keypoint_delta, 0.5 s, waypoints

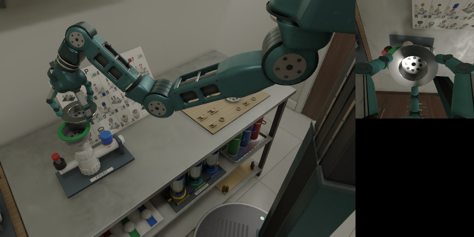R -321 504 596, 0 100 0, 97 0 23, 101, tips 0 -61 152, 50 29 152, -50 29 152. Base. Camera 783, -1 68 73, 100 2 0

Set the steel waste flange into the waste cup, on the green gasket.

R478513468514500496481501502t500506500i494494500m506494500 B500500500
